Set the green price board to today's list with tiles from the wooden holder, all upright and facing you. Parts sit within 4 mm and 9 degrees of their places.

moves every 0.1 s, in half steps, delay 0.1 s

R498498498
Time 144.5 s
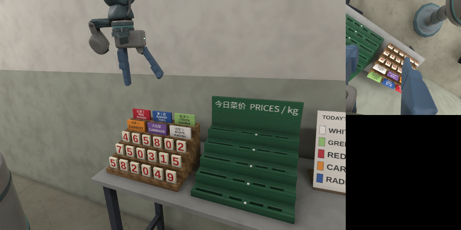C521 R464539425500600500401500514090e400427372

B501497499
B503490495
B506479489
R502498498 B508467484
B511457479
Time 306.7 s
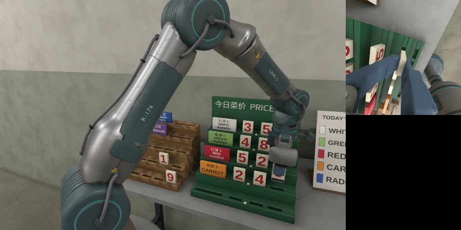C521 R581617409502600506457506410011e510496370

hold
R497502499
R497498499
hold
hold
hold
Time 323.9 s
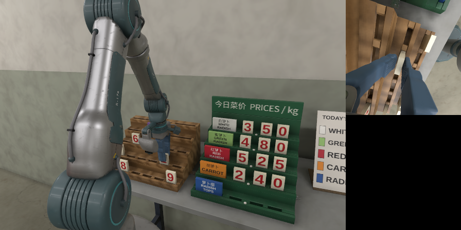C521 R482627456503600505457506410012e467490392

hold
hold
R501494497
R500472496
R499446494
R502422490
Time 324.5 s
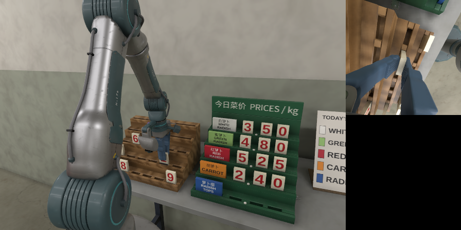C521 R482624456503600505457506410011e466489391

R510414484
R533426471
R558448455
R584478438
R602498426
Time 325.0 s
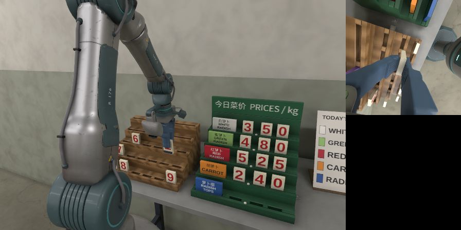C521 R490608449502600506457506410011e466482376

R611510421
R612514419
R611516421
R611518421
R611518421
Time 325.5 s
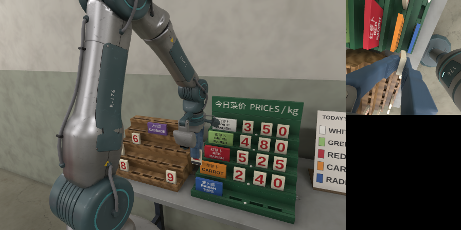C521 R520611428501600506457506410011e476482369

R611518421
R605528427
R591544435
R567562455
R541570474
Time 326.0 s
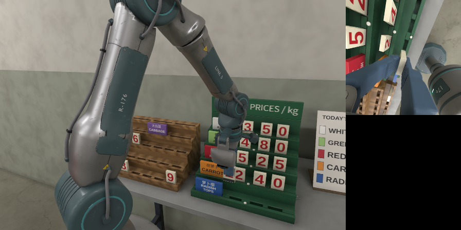C521 R543619412501600506457506410011e488485368

R518562491
R504546498
R498524501
hold
hold
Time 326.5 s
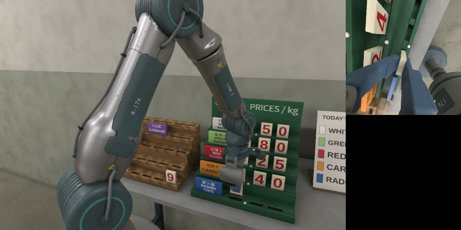C521 R547631410502600506457506410011e498490373

hold
hold
hold
R496496500
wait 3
R498506501499500498500
R498516501
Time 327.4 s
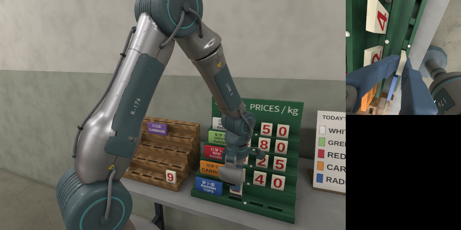C521 R546631411502600506457506410011e498491373

R498522501499500498500
R497522499
R497518499
R497516499
hold
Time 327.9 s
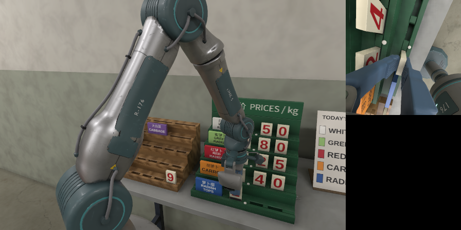C521 R546636411503600505457506410011e501493375

hold
hold
R497498499499500498510
R499498498499500498509
hold
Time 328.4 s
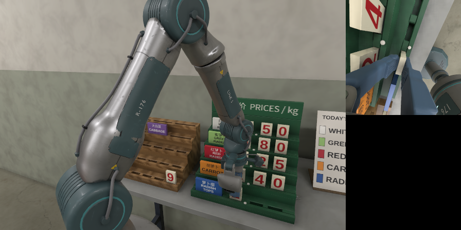C521 R546637411504600505457506410020e501493376

hold
R497492499
R496472500
R493450499
R483434501
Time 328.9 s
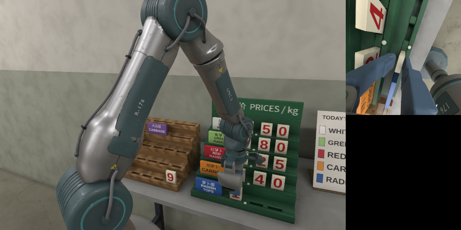C521 R546634411504600505457506410020e500492375

R468432508
R438444523
R409460536
R388480549501498502500
R380492555
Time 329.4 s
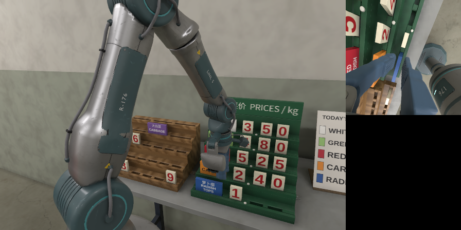C521 R532621416505600504457506410020e486485370

R376498556
R374498556
R376498556
R376500556502500504500
R376500556
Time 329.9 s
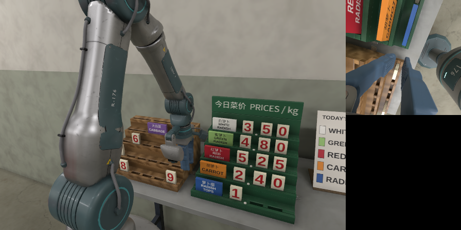C521 R502621430505600504458506410020e473482373

R376500556
R376498556502500504500
R376498556
R376498556
R376500556
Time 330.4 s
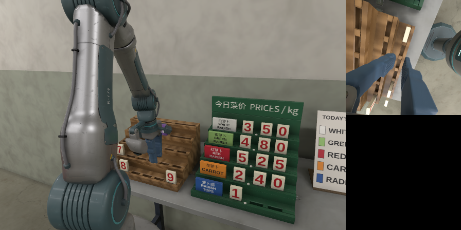C521 R471621444504600505457506410020e462483379

R377500558
R380502554502500504500
R391510551
R409520543
R440526528
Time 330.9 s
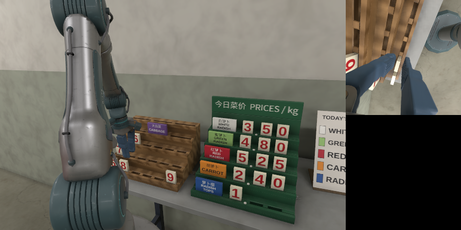C521 R442622458504600505457506410020e450487389

R467528515
R489518505
hold
hold
hold
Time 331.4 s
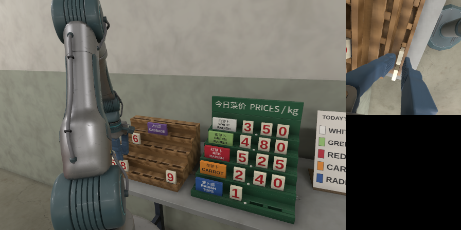C521 R436627461503600505457506410020e446491395

hold
hold
hold
R503498496
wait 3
R502512499
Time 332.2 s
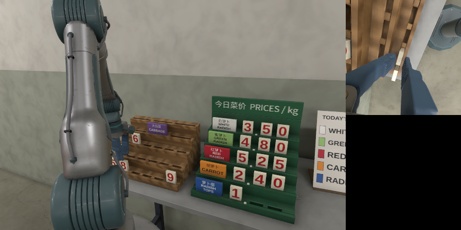C521 R436627461503600505457506410020e446491395

R503526501501500502500
R504538500
R503538501
R501534497
R499524498
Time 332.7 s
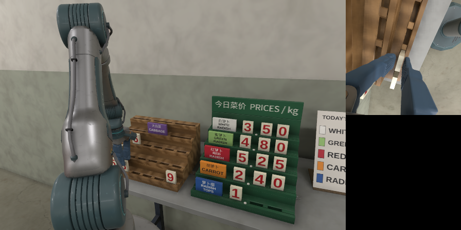C521 R437635461502600505457506410020e445494400

R501510497
hold
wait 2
R501498497500500500480
hold
hold
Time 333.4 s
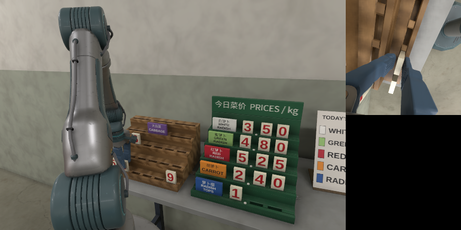C521 R437638461502600505457506410020e445496402

hold
hold
hold
R501492497
R500472496
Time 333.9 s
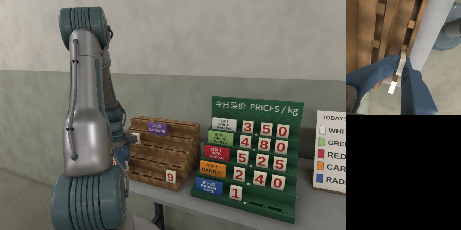C521 R437637461502600505457506410011e445496402

R499446494
R505420491
R516408486
R543418473
R572440460
